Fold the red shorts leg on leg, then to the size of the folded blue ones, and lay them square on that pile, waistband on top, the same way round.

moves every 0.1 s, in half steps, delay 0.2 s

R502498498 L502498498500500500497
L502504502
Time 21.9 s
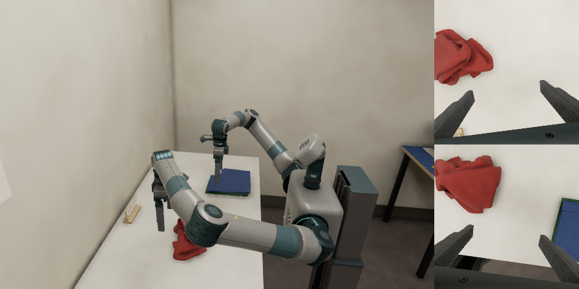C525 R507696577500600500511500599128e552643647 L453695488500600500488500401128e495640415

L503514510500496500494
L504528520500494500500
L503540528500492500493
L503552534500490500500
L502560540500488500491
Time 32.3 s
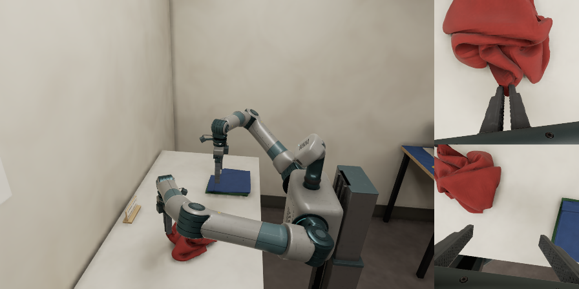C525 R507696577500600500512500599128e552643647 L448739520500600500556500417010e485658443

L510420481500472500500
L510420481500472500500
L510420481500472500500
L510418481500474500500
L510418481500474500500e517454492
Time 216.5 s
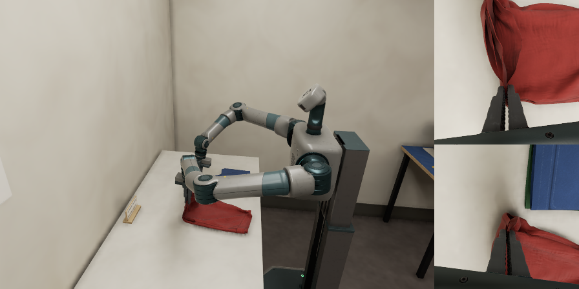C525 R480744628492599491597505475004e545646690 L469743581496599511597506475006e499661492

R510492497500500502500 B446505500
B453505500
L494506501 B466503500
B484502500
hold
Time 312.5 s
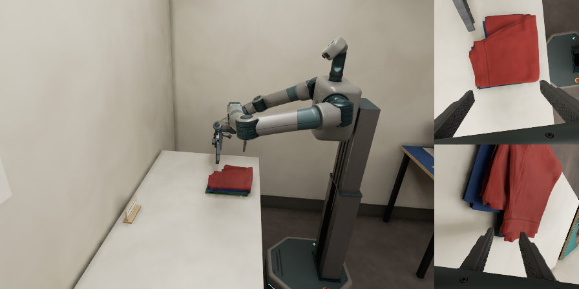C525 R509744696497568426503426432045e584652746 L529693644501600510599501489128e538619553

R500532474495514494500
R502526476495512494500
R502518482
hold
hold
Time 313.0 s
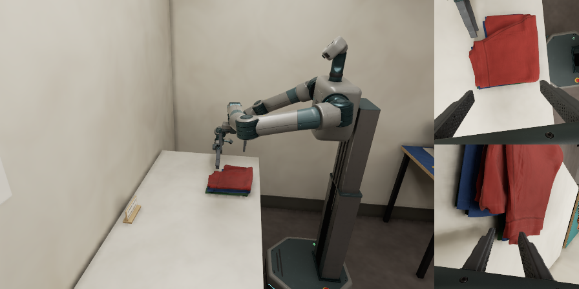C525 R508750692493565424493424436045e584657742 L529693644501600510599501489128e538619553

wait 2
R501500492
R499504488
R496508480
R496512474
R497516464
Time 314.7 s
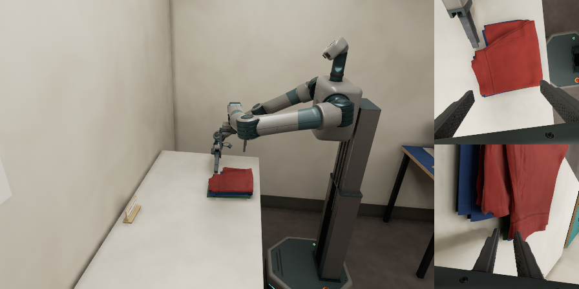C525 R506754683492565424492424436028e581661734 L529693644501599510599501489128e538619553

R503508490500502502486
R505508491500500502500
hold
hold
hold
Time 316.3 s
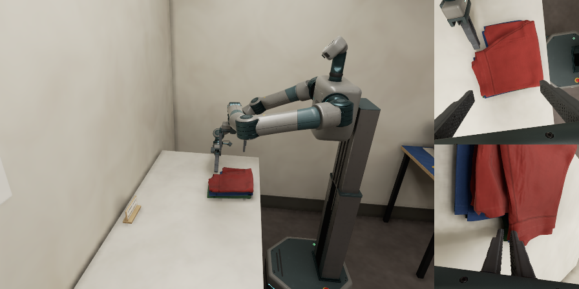C525 R506752681495577436493436424013e578650740 L528693644501600510599500489128e538619553

R500488478540494498500
R500492478540494498500
R500500480540494498500
R500510484536496499500
R501520488532496499500
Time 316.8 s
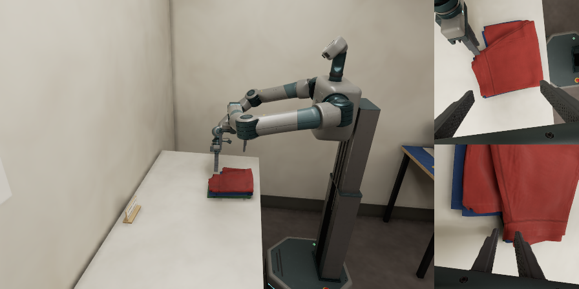C525 R506749677498591458495458409030e568636735 L529693644501600510599500489128e538619553

R501524492526498500503
R501526494518498498500e488520453
R503524494e497532470
R504522498
R504516498
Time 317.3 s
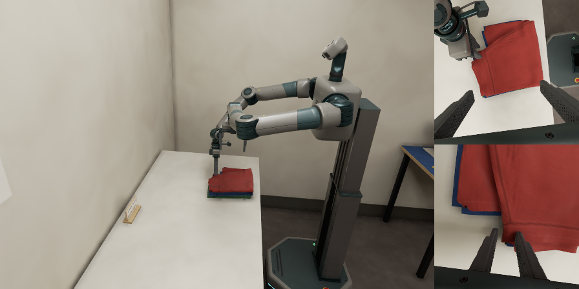C525 R505754675500598479497479402033e561632722 L529693644501599510599500489128e538619553

R502508500
R504504498
hold
hold
hold
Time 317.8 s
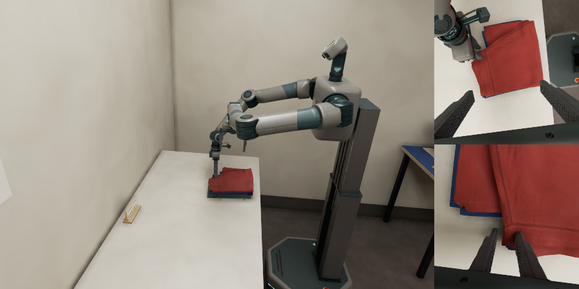C525 R505757674500598480497480402033e561634721 L529693644501599510599501489128e538619553

R502500498500500500493
R502502498500500500486
hold
R502502500
R502502500500500502490
R502502500500500502490
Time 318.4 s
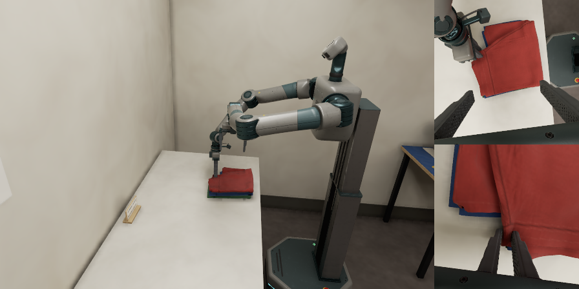C525 R505757674500598480497480402019e561635721 L529693644501599510599501489128e538619553

R504500500500500500503
hold
R504500502500500500494
R504500500500500500494
R504500500500500500495
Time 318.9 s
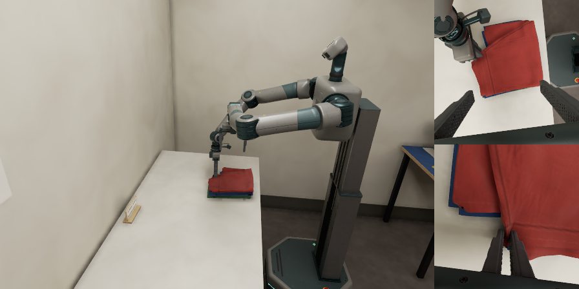C525 R505757674500598479497480402012e561635721 L529693644501599510599501489128e538619553

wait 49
R502498500
R500494500
R498492498
R496488498
R492488497
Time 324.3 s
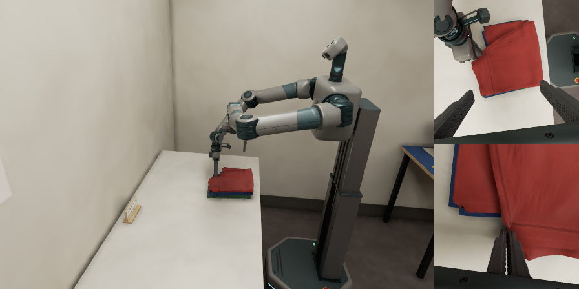C525 R505757674500598479497479402004e561635721 L529693644501599510599501489128e538619553

R490488497
R488490497
R487492495
R487494495
R487496495
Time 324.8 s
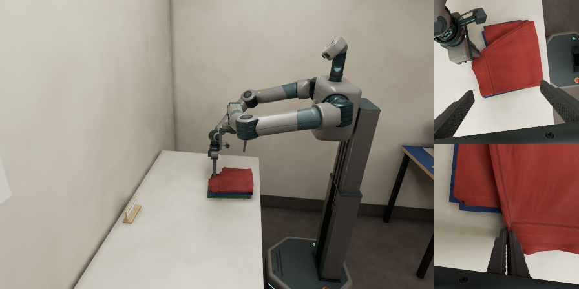C525 R503755674500598479497479402004e561635720 L529693644501599510599501489128e538619553

R487496495
R487496495
R488496497
R490496497
hold
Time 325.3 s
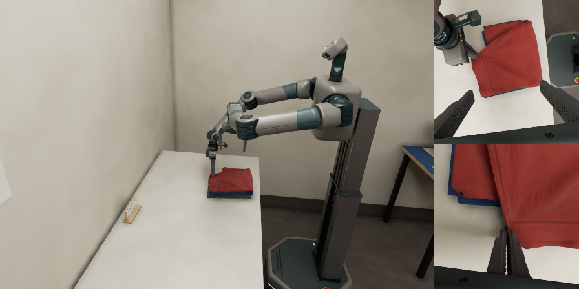C525 R500755673501598479497479402004e560636717 L529693644501599510599501489128e538619553

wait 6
R502498502
hold
hold
hold
R502498500500500500512
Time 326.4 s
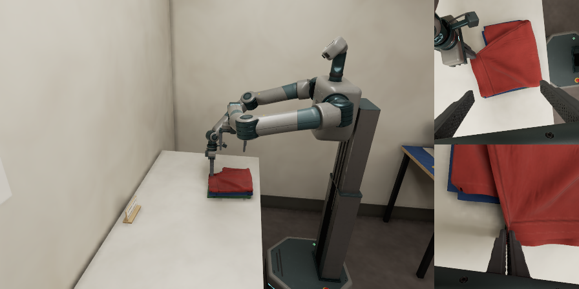C525 R499755673500598479497479402004e560637716 L529693644501599510599501489128e538619553

R502498500500500500524
R502494498
R504488498500500502503
R504480500 L501504492
R504474502500500502504 L500512484
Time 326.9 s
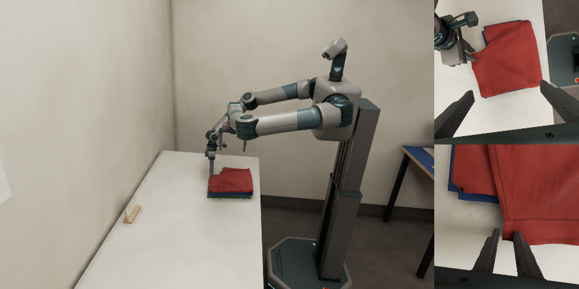C525 R499755673500598479497479402031e560636716 L529693644501599510599500489128e538619553

R504468504500500500500 L500522476
R504462504500500500506 L497530470
R505454506 L497536464
R503448508500500500508 L496542460
R507444513502502498500 L496546458e509520469
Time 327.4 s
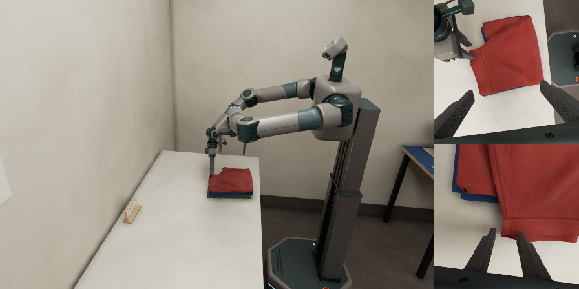C525 R499748674500598479498479402041e560631720 L528697640501600510599500489128e539622549

R509440515502502500509 L496552456
R516438519504502500500 L496558456
R520436522504502500509 L496564456
R527434526504504500500 L496568454
R533432527504504498510e516454547 L496574454
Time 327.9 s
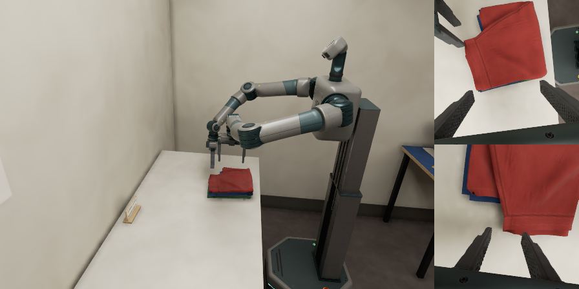C525 R500737677499598481496481402067e560620726 L526708631501599510599500489128e542627542

R537432531506504497500e518454546 L496576454
R539432530506504497510 L496580456
R541432532 L496582460
R541432532504502500509e524452546 L498584462
R541432530504502500500e526458546 L497582466
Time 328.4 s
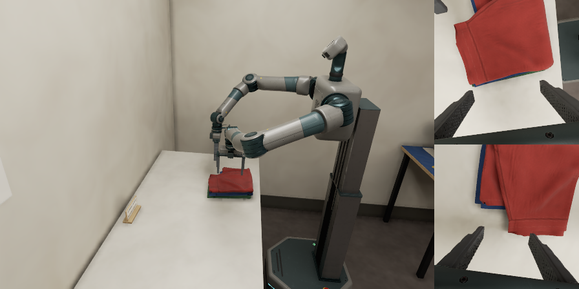C525 R507724683499599484493484401087e564608736 L525724623501599510599500489128e545635536

R539432528502504500509 L497582470
R537436527 L498582478
R537438527498504498508 L498578482
R536442523 L499576486
R536444523496502498507 L499572486
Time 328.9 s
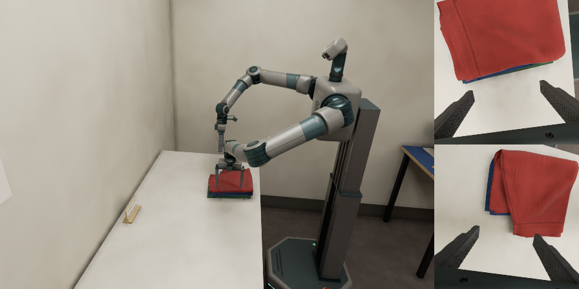C525 R513712689499599486492486401113e569600745 L524740617501599510599500489128e548642534

R534448521 L501570490
R532452519498502500505 L501564490
R530458515498502500500 L501558494
R525462514498502500503 L499550494e506522522
R523468512 L500544496e506520520
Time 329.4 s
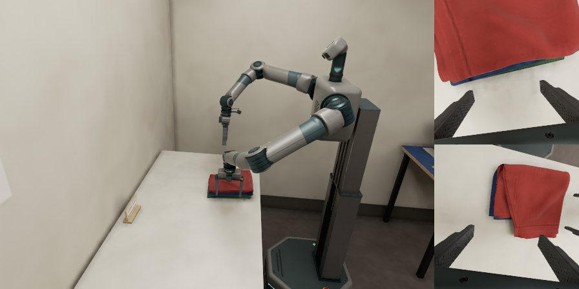C525 R520701693499599484490484402125e576593753 L524754615501600510599500489128e551650536

R519474510 L500534498
R513482505 L502522498
R508490501
R504494500500502500500 L502502498
hold
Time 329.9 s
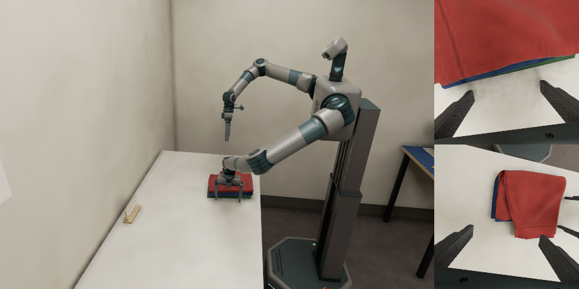C525 R523696696499599483489483402128e581590758 L524762615501600510599500489128e553655539

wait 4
L502498500
hold
hold
L502498502
L503498506
L503498510
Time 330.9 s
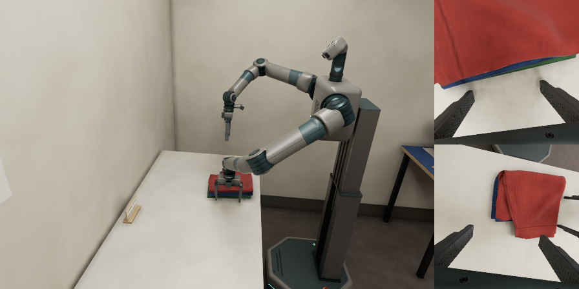C525 R524696696498598483489483402128e581589758 L524763615501599510599501489128e553655539

L503498512
L503498514
L503498516
L503500516
L502500516
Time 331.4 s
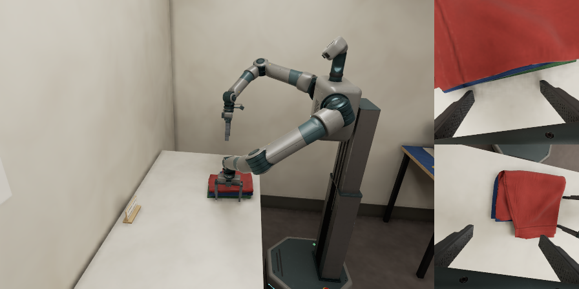C525 R524696696498598483489483402128e581589758 L524763617501599510599501489128e552655541

L500498518
L498498520
L496498522
L494498523
L492498521
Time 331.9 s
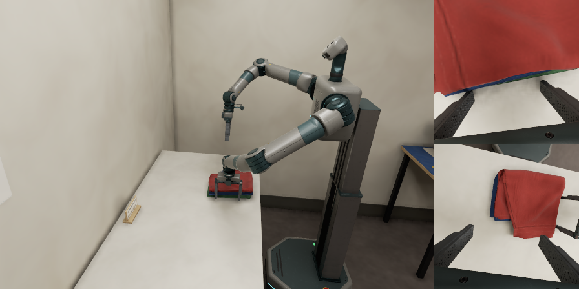C525 R523696696498599483489483402128e581589758 L523763621501600510599501489128e552656544

L492498521
L494498521
L494498521
L494498519
L496498518
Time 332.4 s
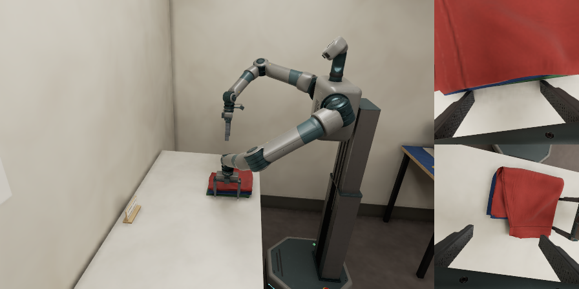C525 R524696696498599483489483402128e581589758 L522763625501600510599500488128e551656549

L496498518
L498498516
L497498512
L499498510
hold
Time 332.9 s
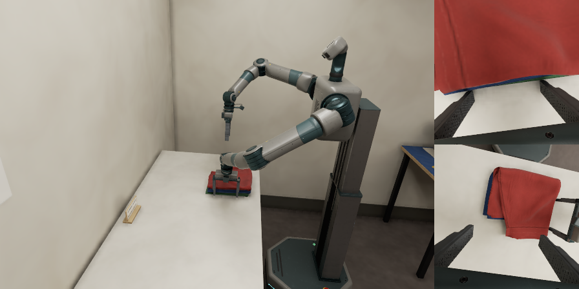C525 R524696696498598483489483402128e581589758 L521763628501600510599500488128e551656552

hold
hold
L501496490
L500492478
L499486468
L501478468
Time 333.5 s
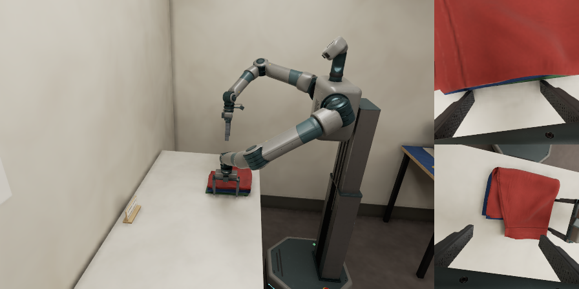C525 R524696696498598483489483402128e581589758 L520763628501600510599500488128e551656552

L504466474
L507454485
L507436489
L510422495
L512408495
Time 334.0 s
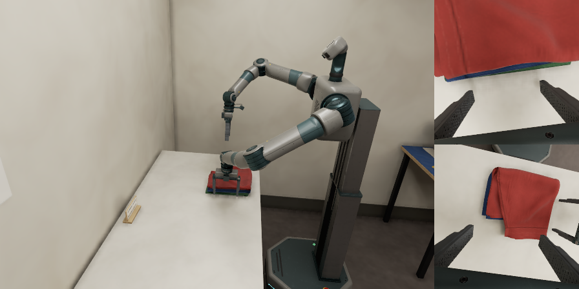C525 R524696696498598483489483402128e581589758 L521756624500599510599501489128e550652545

L512402497
L512400499
L510402501
L513404505
L513406509e482446498
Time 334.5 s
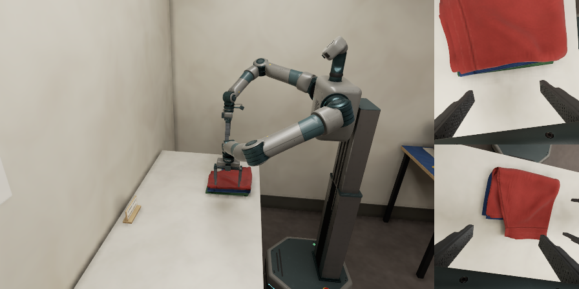C525 R524696696498598483489483402128e581589758 L522737624500599510599501489128e547642540

L513406515
L512406519
L512408525
L513410527
L515416529
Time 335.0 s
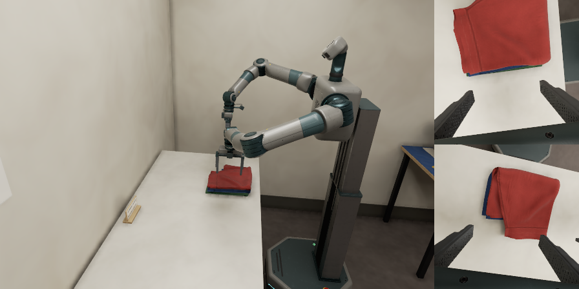C525 R524696696498598483489483402128e581589758 L524720626500599510599501489128e544634539

L513418529
L513424531
L511430531
L511438529
L508444525
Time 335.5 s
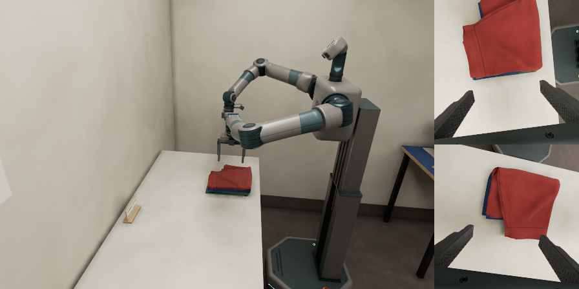C525 R524696696498598483489483402128e581589758 L527702633500599510599501489128e541624543

L508454521
L508462517
L507476511
hold
hold
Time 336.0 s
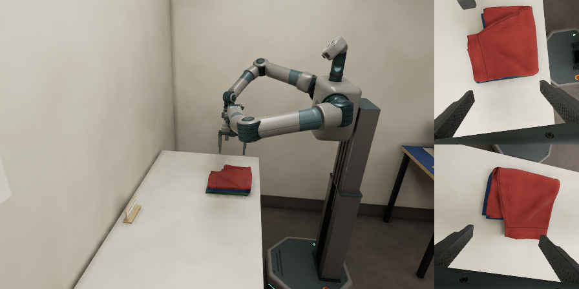C525 R524696696498598483489483402128e581589758 L528693638501600510599501489128e539619547

hold
hold
hold
hold
L502498496
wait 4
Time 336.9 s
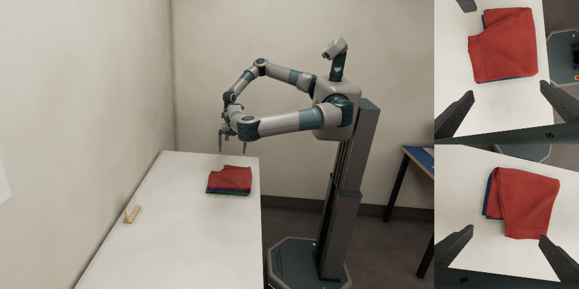C525 R524696696498598483489483402128e581589758 L528693638501600510599500489128e539619547

hold
hold
hold
hold
hold
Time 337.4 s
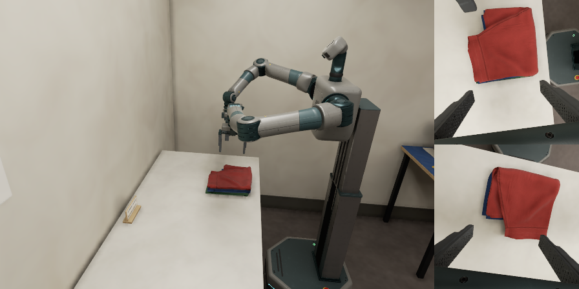C525 R524696696498598483489483402128e581589758 L528693638501599510599501489128e539619547

hold
hold
hold
hold
hold
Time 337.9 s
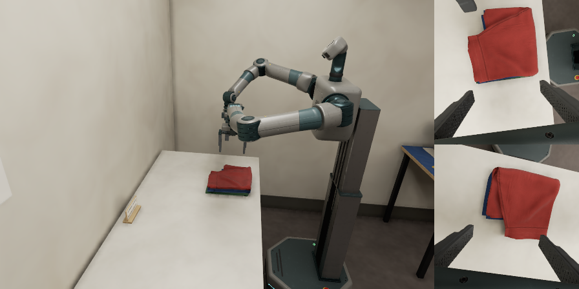C525 R524696696498598483489483402128e581589758 L528693638501599510599501489128e539619547

done
